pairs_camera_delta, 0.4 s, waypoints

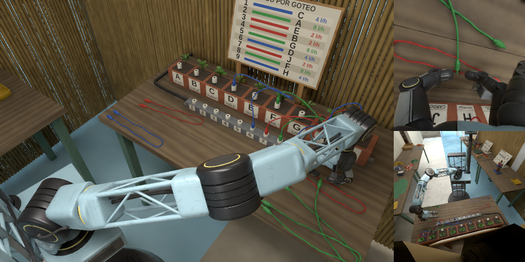R 440 163 1059, -3 66 75, -89 -36 28, 22, tips 0 -24 157, 30 124 157, 0 21 160, -30 125 157. Base. Camera 953, -6 -69 -72

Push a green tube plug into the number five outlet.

position x=+3 y=+27 z=+34 rotation rx=+0.2 ry=-0.4 rz=-1.0 grip=+1 thumb thumb_x=+0 thumb_y=+0 thumb_z=+0 index index_x=+0 index_y=-1 index_z=+0 middle middle_x=+0 middle_y=+0 middle_z=-1 ring ring_x=+0 ring_y=-1 ring_z=+0 | base forward=+0 left=+0 turn_left=+0.0
